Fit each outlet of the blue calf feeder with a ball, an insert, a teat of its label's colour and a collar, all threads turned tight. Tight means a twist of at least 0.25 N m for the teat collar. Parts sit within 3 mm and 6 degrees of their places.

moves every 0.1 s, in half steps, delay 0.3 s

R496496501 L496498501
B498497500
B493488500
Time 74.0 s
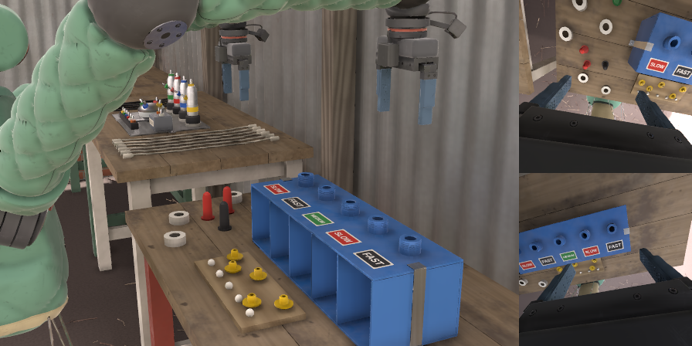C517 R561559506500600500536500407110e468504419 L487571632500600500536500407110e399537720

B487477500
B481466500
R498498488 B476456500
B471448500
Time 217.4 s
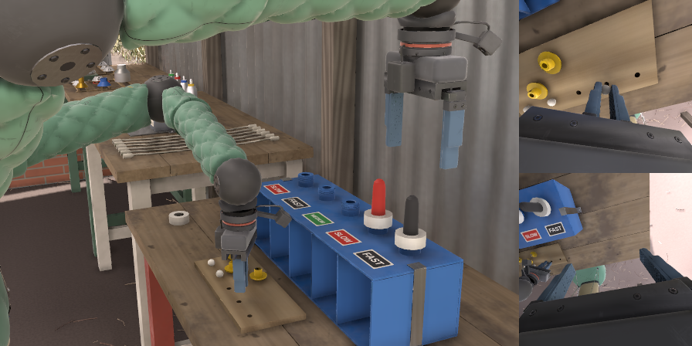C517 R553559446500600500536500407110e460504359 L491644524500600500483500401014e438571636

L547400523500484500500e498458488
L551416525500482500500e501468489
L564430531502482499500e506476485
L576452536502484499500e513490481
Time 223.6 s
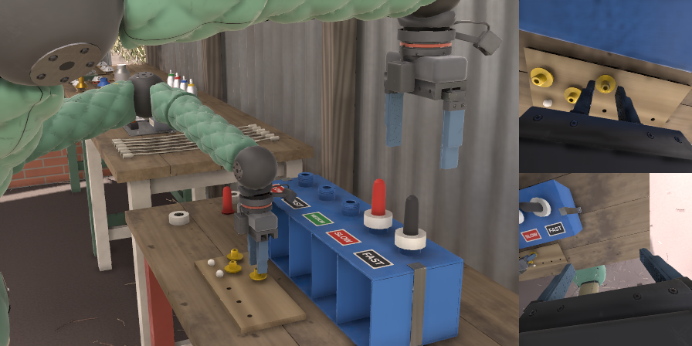C517 R553559446500600500536500407110e460504359 L499648547500600500537500407035e426571648

hold
L498496501500500500465
hold
hold
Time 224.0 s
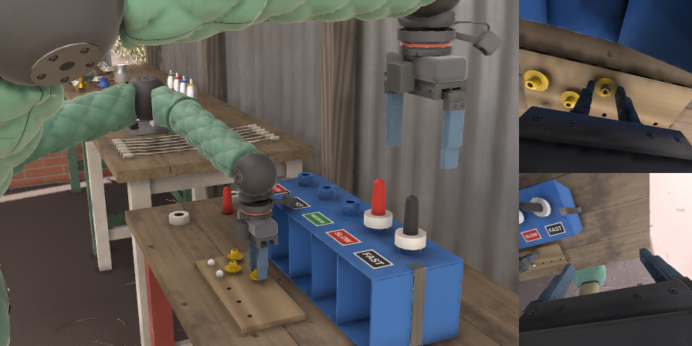C517 R553559446500600500536500407110e460504359 L499650546500600500537500407035e426572648

hold
hold
hold
hold
hold
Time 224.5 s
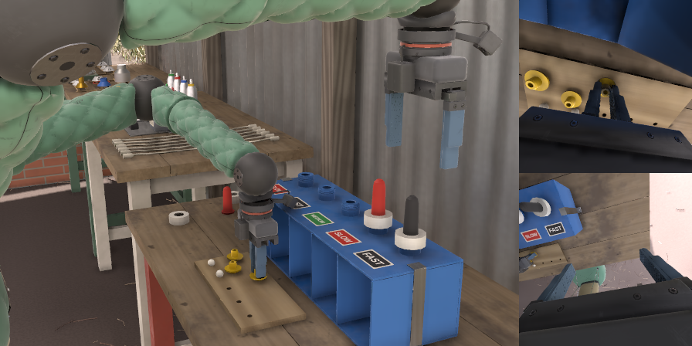C517 R553559446500600500536500407110e460504359 L499650547500600500537500407015e426572648

L496486501
L496468501
L498442501e499474496
L498420501e498462494
L498400501e495456494
L498394501e493456495
L503398500e498462491
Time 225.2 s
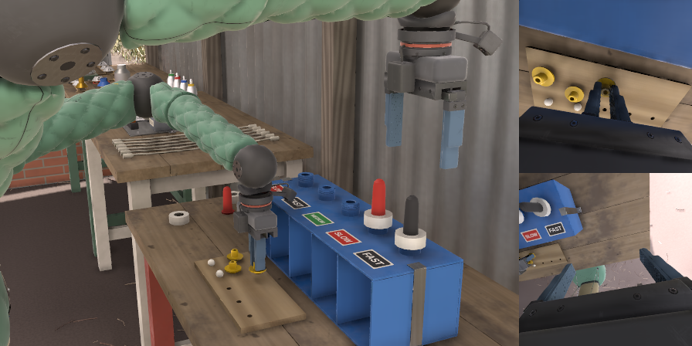C517 R553559446500600500536500407110e460504359 L499642547500600500537500407015e425566648

L513406500e504464486
L535428502e515476480
L559442506e529484469
L580458507e541494462
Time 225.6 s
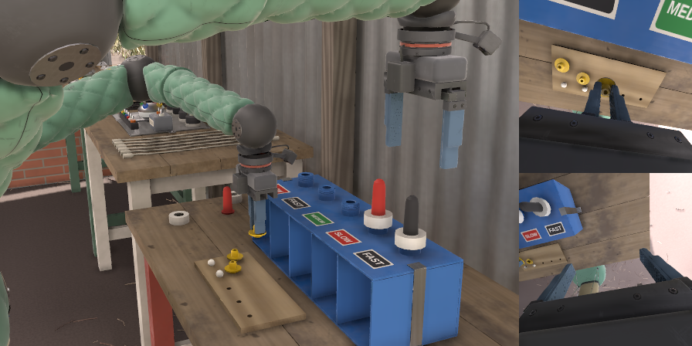C517 R553559446500600500536500407110e460504359 L499620547500600500537500407015e423556647

L592466508e549500455
L600468509e552500450
L600472509e554502446
L599476507e554506443
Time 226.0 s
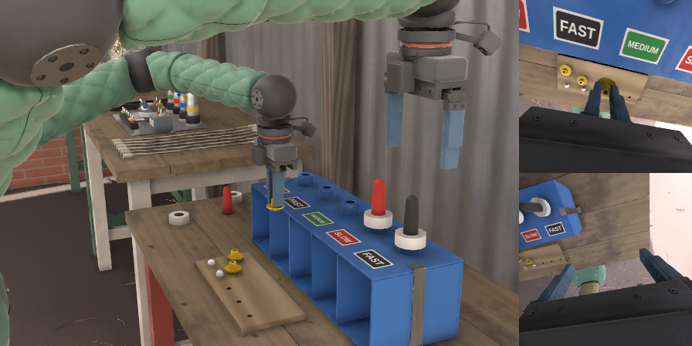C517 R553559446500600500536500407110e460504359 L513609548499600500537500407015e429553640

L593484507e554512443
L580492507e550514447
L560498508e540516457
L538508505e529516469
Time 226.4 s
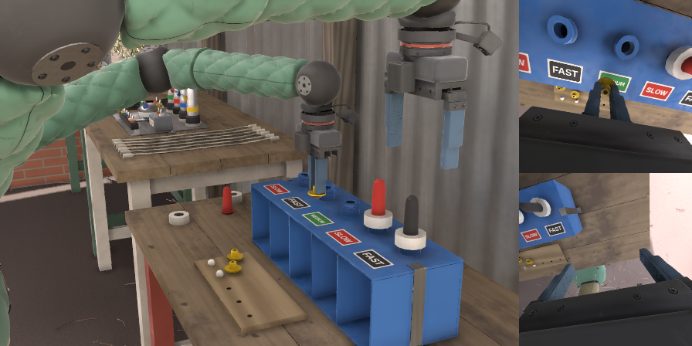C517 R553559446500600500536500407110e460504359 L535604549499600499537500407015e439552630

L515512503e520516481
L504508502
hold
hold
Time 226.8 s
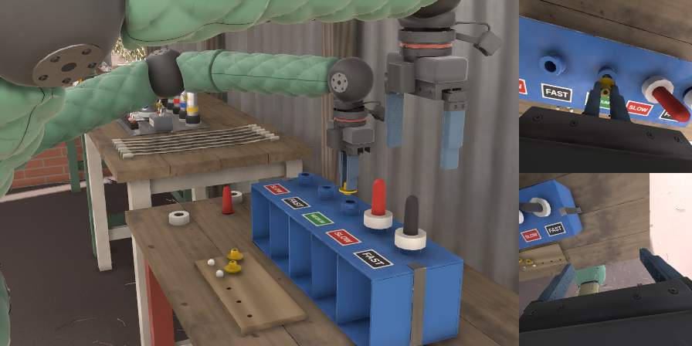C517 R553559446500600500536500407110e460504359 L546605550500600500537500407015e443553625

hold
L496504501
L497510503
L497514503
L498512501
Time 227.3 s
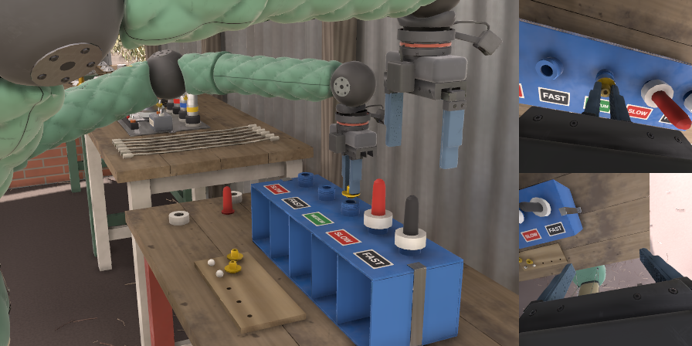C517 R553559446500600500536500407110e460504359 L547606550500600500537500407015e444554625

L497510500
L497508500
hold
hold
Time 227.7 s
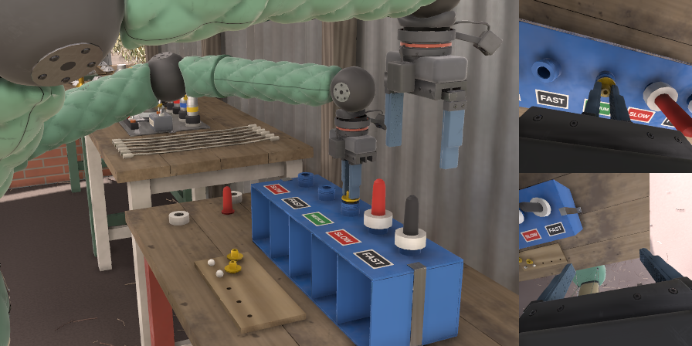C517 R553559446500600500536500407110e460504359 L547610550500600500537500407015e444556625

L497498503500500500516
hold
hold
hold
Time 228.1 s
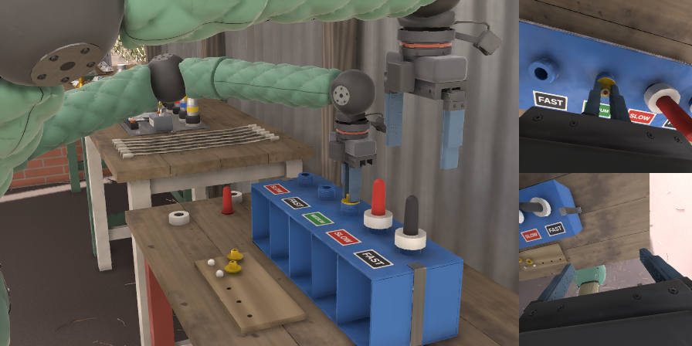C517 R553559446500600500536500407110e460504359 L547610550500600500537500407015e444556625

L497496500
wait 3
L497484503500500500515
L498470507
L495460522
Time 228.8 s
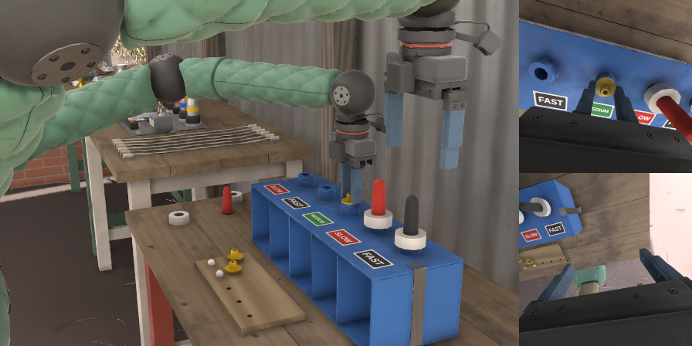C517 R553559446500600500536500407110e460504359 L547611550500600500537500407031e444556625

L493462542
L489474569e481498524
L487488588e475506533
L485500602e469514541
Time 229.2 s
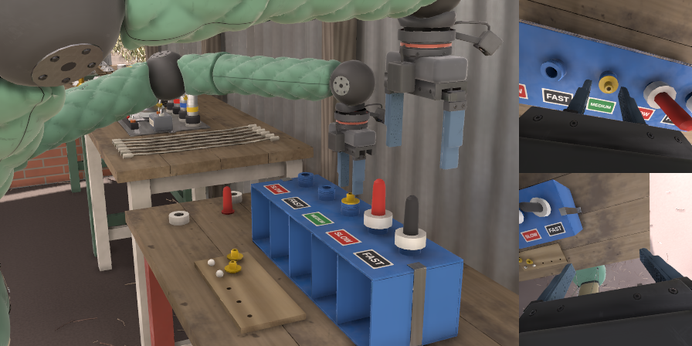C517 R553559446500600500536500407110e460504359 L546604554500600500537500407046e442554627

L487508604e469520541
L486508607e470522540
L486508607e471520537
L485508608e469520535
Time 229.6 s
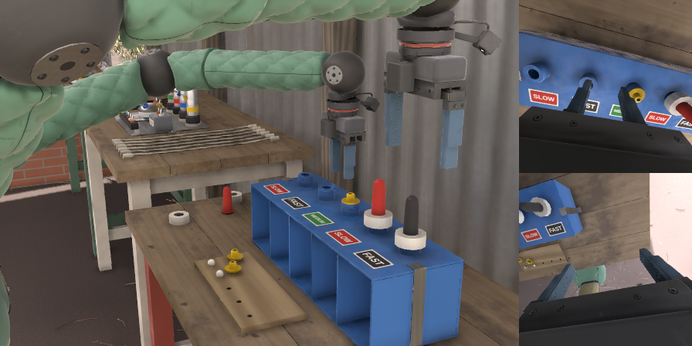C517 R553559446500600500536500407110e460504359 L544604575500600500537500407046e433555637

L485510608e468522534
L486512607e473524530
L486514607e477524526
L485516608e476522525
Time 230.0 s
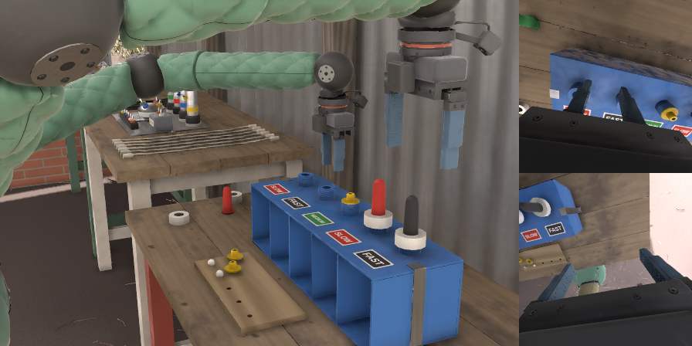C517 R553559446500600500536500407110e460504358 L541606597500600500537500407046e424558646

L485516605e481522521
L485514605e478522520
L485514602e483520517
L486524594
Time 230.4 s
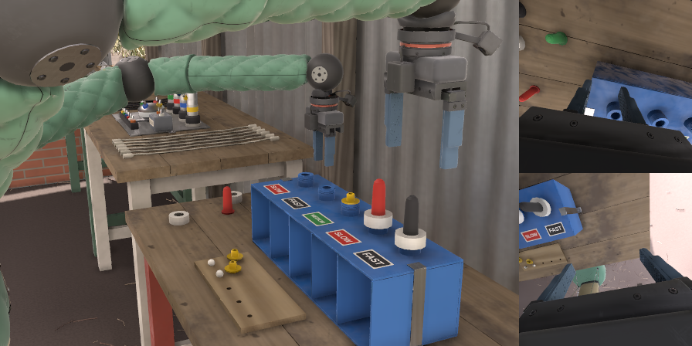C517 R553559446500600500536500407110e460504358 L539610619500600500537500407046e416561653

L489534584
L492556569
L492572560e502540506
L492572548e507534502
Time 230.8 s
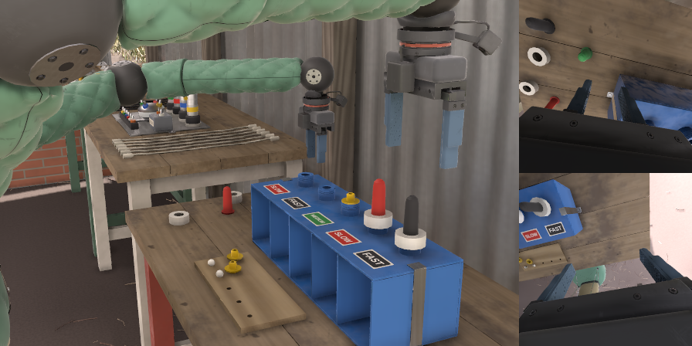C517 R553559446500600500536500407110e460504358 L536616639500600500537500407046e410565658

L492554538
L493538523
L496524514
L498508504
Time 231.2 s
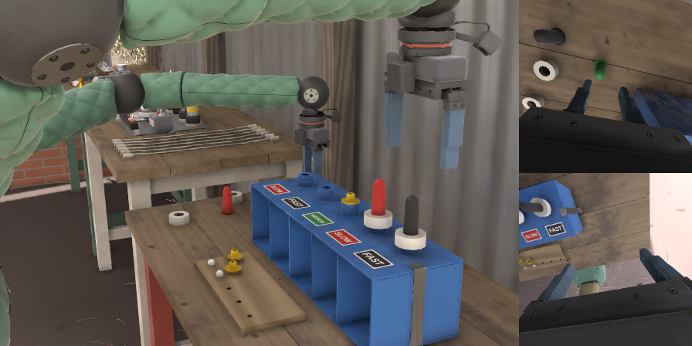C517 R553559446500600500536500407110e460504358 L535630650500600500537500407046e408571661

hold
L499498498
hold
hold
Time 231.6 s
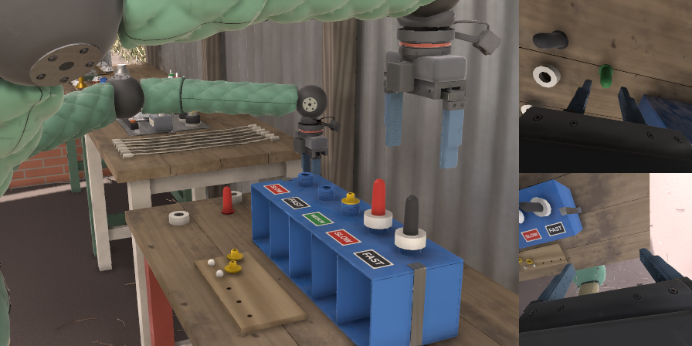C517 R553559446500600500536500407110e460504358 L535633652500600500537500407046e408573661

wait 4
L499506498
L499518498
L497538500
L497550500
L497560500e519530492
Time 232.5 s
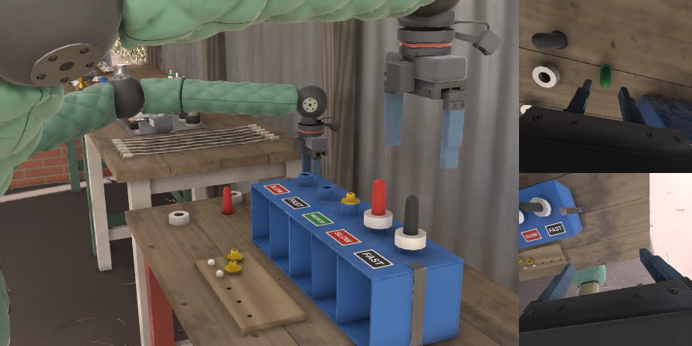C517 R553559446500600500536500407110e460504358 L535635651500600500537500407046e408574661

L497560500
L497548500
L497538500
L498522501
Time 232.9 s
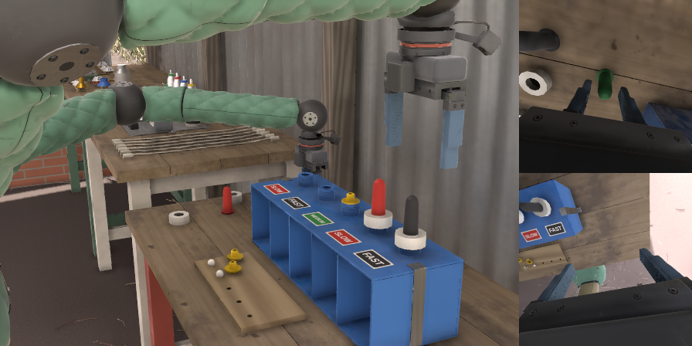C517 R553559446500600500536500407110e460504358 L535646651500600500537500407046e409579661

L498512501
L499504498
hold
hold
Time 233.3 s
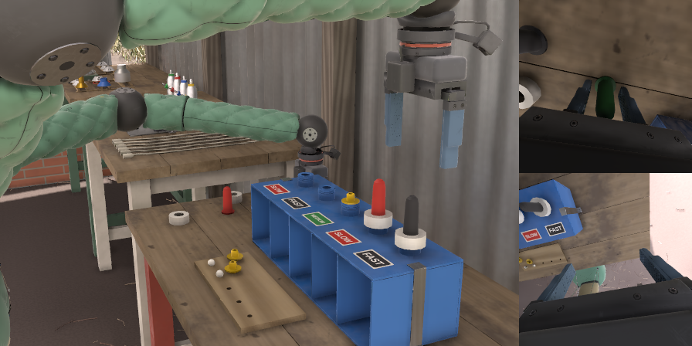C517 R553559446500600500536500407110e460504358 L535654652500600500537500407046e409582661

L497496500500500500475
hold
hold
L498498501
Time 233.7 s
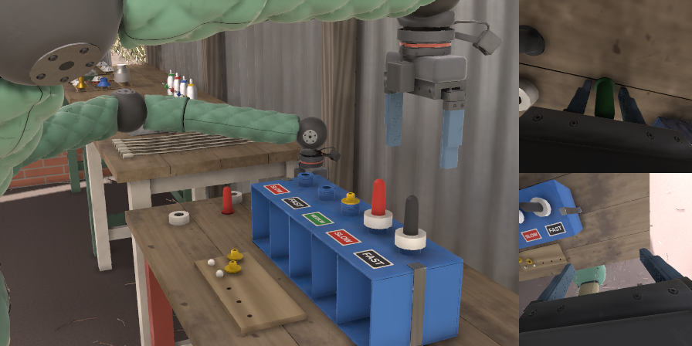C517 R553559446500600500536500407110e460504358 L535654651500600500537500407046e409582661

hold
hold
L497498500500500500497
hold
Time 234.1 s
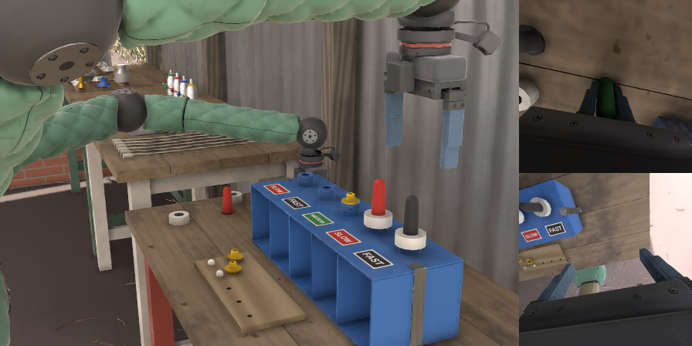C517 R553559446500600500536500407110e460504358 L535654651500600500537500407024e409582661

hold
L497486500
L499468498
L500440490e512478490
L499420477e516466487
L500404469
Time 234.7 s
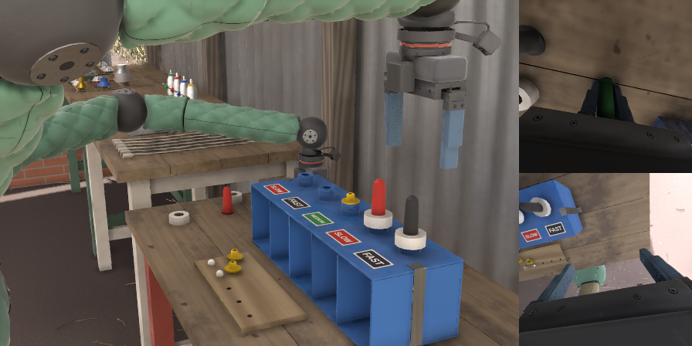C517 R553559446500600500536500407110e460504358 L535653651500600500537500407022e409581661

L502400465
L504396461
L503398459e524460478
L502408455e525460477
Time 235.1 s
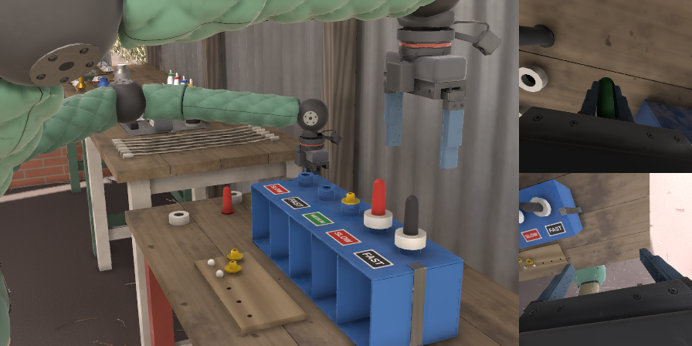C517 R553559446500600500536500407110e459504358 L536636646500600500537500407022e409573660

L503418443e527466476
L506442428e534480472
L507458414e542486469
L509468403e545490466
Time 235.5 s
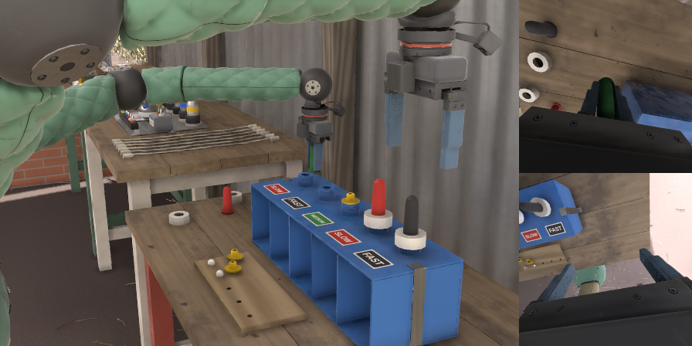C517 R553559446500600500536500407110e460504358 L537616637500600500537500407022e411564657

L509470397e543488465
L508474396e548488461
L509476397e547490459
L509482394e550494457
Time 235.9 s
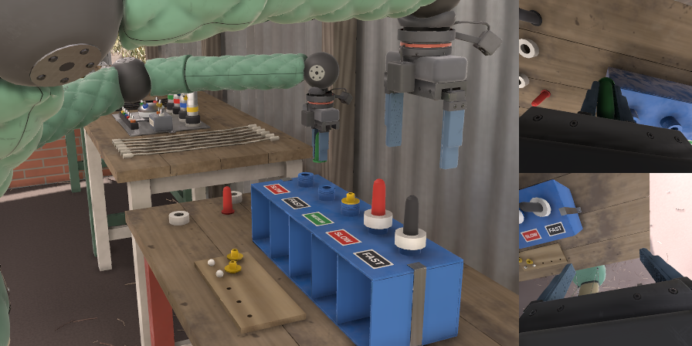C517 R553559446500600500536500407110e460504358 L539608618500600500537500407022e417559652

L509488394e555498453
L509490394e553498451
L508490393e554498449
L508490396e552498447
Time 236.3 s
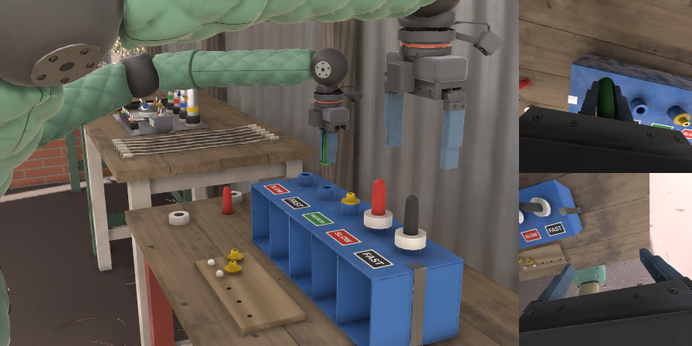C517 R553559446500600500536500407110e460504358 L542604596500600500537500407022e426556644

L509490394e556500442
L508488396e554500440
L509490400e552500440
L506494418e542500447
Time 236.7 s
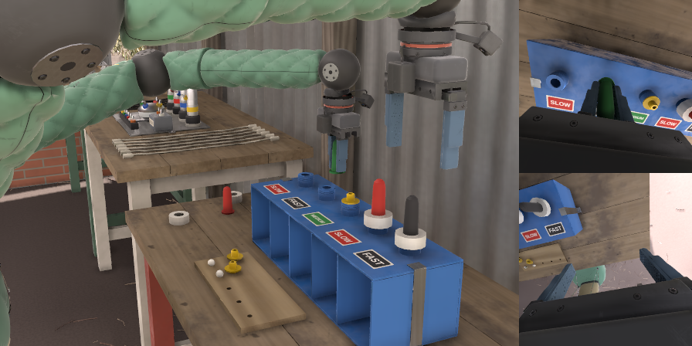C517 R553559446500600500536500407110e460504359 L544603573500600500537500407022e435554635

L504498438
L501506463
L500512482499500498500
L499508496
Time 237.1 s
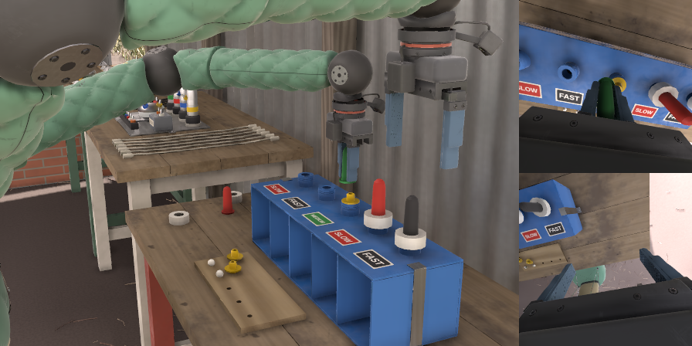C517 R553559446500600500536500407110e460504359 L546602555500600500537500407022e441552627

L497500500
hold
hold
hold
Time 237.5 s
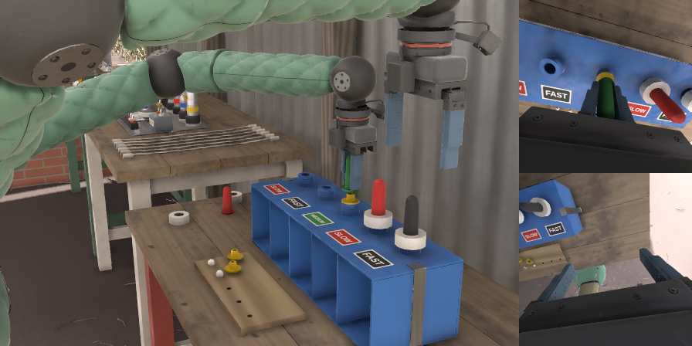C517 R553559446500600500536500407110e460504359 L547604550500600500537500407022e443553624

L497498503
hold
L497498505
hold
hold
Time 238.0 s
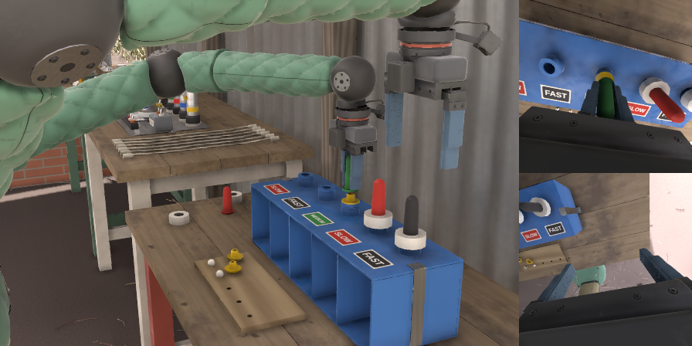C517 R553559446500600500536500407110e460504359 L547604550500600500537500407022e443553624

hold
L497506500
L497514500
L496520501
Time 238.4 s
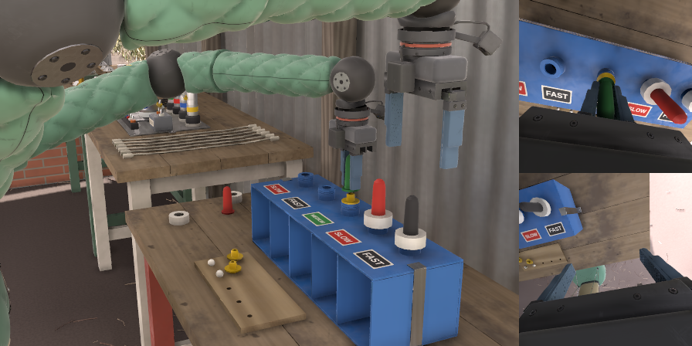C517 R553559446500600500536500407110e460504359 L547604550500600500537500407022e443553625

L497516503
L497516503
L498522501
L498526501
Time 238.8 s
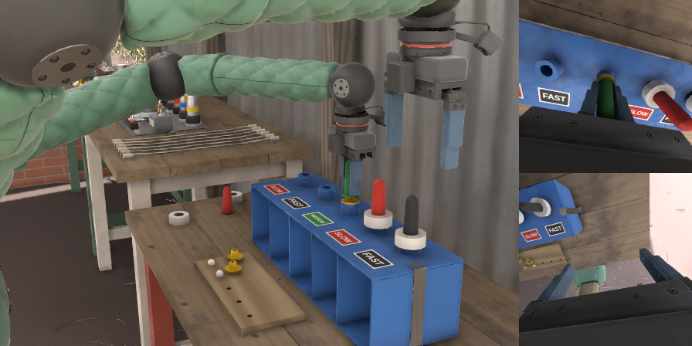C517 R553559446500600500536500407110e460504359 L547607550500600500537500407023e443555625

L498522501
L497516503
hold
L497514503500500500505
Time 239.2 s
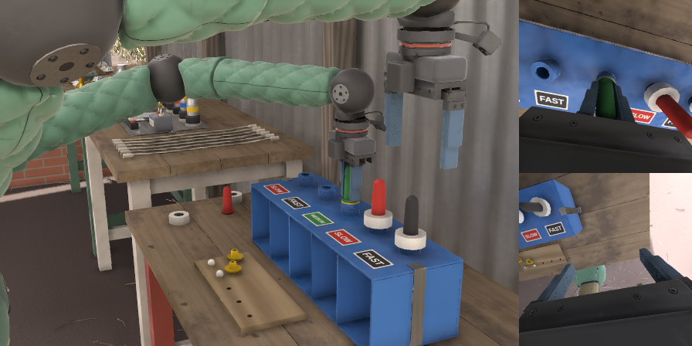C517 R553559446500600500536500407110e460504359 L547610550500600500537500407024e444557625

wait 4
L497504503e508504491
L497498503500500500517
L497496503
hold
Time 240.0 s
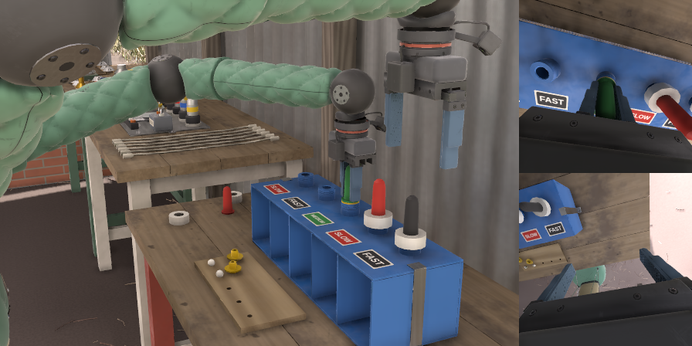C517 R553559446500600500536500407110e460504359 L547610550500600500537500407025e444556625

hold
hold
hold
hold
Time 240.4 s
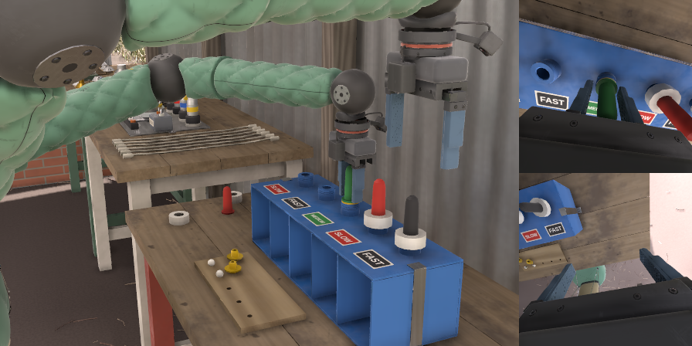C517 R553559446500600500536500407110e460504359 L547610551500600500537500407042e444556625

hold
hold
hold
L499496498
hold
